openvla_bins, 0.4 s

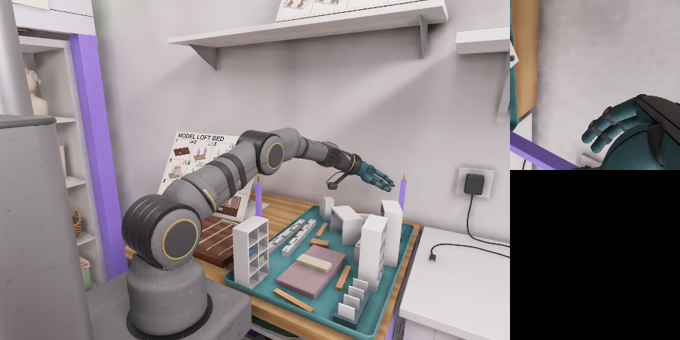R 401 52 934, 72 60 -34, 56 -22 79, 25, tips 12 21 105, 20 58 105, 6 58 105. Base. Camera 438, -2 -97 -26

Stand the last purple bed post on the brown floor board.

129 130 128 128 128 128 78 128 128 128 128 128 128 128 128 128 128 128 128
